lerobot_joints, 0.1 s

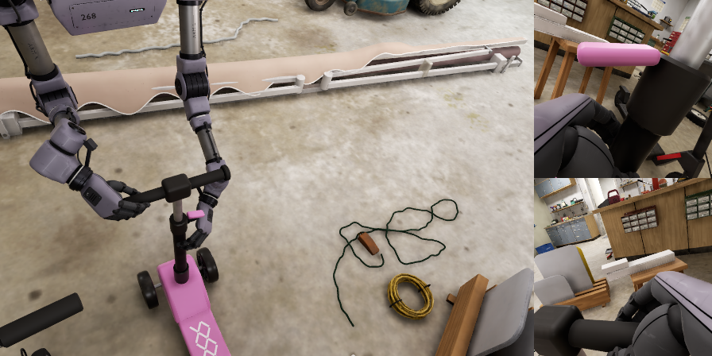R joints -4 -5 121 36 -73 22, 464 -98 723, 3 77 -63, 100 -4 0, 16, tips 14 29 124, 22 65 126, 5 55 126, -11 49 119, -29 53 109. L joints 11 -6 51 78 -42 -35, 463 -6 460, -3 -87 -50, -100 4 0, 31, tips 15 -28 124, 23 -72 125, 5 -76 125, -13 -73 121, -33 -70 110. Torso joints 277. Base. Camera 1044 -214 1549, -48 42 -77, 51 85 15
{"right_j1.pos": -3.5, "right_j2.pos": -4.6, "right_j3.pos": 121.0, "right_j4.pos": 35.6, "right_j5.pos": -72.5, "right_j6.pos": 21.6, "right_grip.pos": 17, "right_thumb_x.pos": 14.4, "right_thumb_y.pos": 28.9, "right_thumb_z.pos": 123.9, "right_index_x.pos": 22.0, "right_index_y.pos": 64.8, "right_index_z.pos": 125.8, "right_middle_x.pos": 5.0, "right_middle_y.pos": 55.3, "right_middle_z.pos": 125.8, "right_ring_x.pos": -11.0, "right_ring_y.pos": 48.8, "right_ring_z.pos": 119.4, "right_little_x.pos": -29.3, "right_little_y.pos": 53.0, "right_little_z.pos": 108.9, "left_j1.pos": 11.0, "left_j2.pos": -5.7, "left_j3.pos": 51.2, "left_j4.pos": 78.3, "left_j5.pos": -42.4, "left_j6.pos": -35.1, "left_grip.pos": 32, "left_thumb_x.pos": 14.8, "left_thumb_y.pos": -28.4, "left_thumb_z.pos": 123.9, "left_index_x.pos": 22.7, "left_index_y.pos": -72.1, "left_index_z.pos": 125.2, "left_middle_x.pos": 5.0, "left_middle_y.pos": -75.7, "left_middle_z.pos": 124.9, "left_ring_x.pos": -13.1, "left_ring_y.pos": -72.7, "left_ring_z.pos": 121.4, "left_little_x.pos": -32.8, "left_little_y.pos": -69.6, "left_little_z.pos": 109.6, "t1.pos": 277.3, "forward.pos": 0.0, "left.pos": 0.0, "turn_left.pos": 0.0}

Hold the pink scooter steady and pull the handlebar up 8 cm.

{"right_j1.pos": -2.3, "right_j2.pos": -4.7, "right_j3.pos": 124.1, "right_j4.pos": 34.9, "right_j5.pos": -75.9, "right_j6.pos": 24.1, "right_grip.pos": 2, "right_thumb_x.pos": 21.7, "right_thumb_y.pos": 71.2, "right_thumb_z.pos": 102.0, "right_index_x.pos": 20.0, "right_index_y.pos": 36.1, "right_index_z.pos": 112.8, "right_middle_x.pos": 5.0, "right_middle_y.pos": 43.8, "right_middle_z.pos": 119.7, "right_ring_x.pos": -11.0, "right_ring_y.pos": 48.0, "right_ring_z.pos": 119.1, "right_little_x.pos": -30.3, "right_little_y.pos": 52.9, "right_little_z.pos": 109.1, "left_j1.pos": 11.2, "left_j2.pos": -5.6, "left_j3.pos": 50.9, "left_j4.pos": 78.4, "left_j5.pos": -42.4, "left_j6.pos": -35.1, "left_grip.pos": 16, "left_thumb_x.pos": 19.9, "left_thumb_y.pos": -67.3, "left_thumb_z.pos": 105.4, "left_index_x.pos": 20.8, "left_index_y.pos": -49.8, "left_index_z.pos": 118.6, "left_middle_x.pos": 5.0, "left_middle_y.pos": -63.5, "left_middle_z.pos": 121.5, "left_ring_x.pos": -13.1, "left_ring_y.pos": -65.8, "left_ring_z.pos": 120.3, "left_little_x.pos": -32.9, "left_little_y.pos": -69.3, "left_little_z.pos": 109.6, "t1.pos": 277.5, "forward.pos": 0.0, "left.pos": -0.1, "turn_left.pos": 0.0}
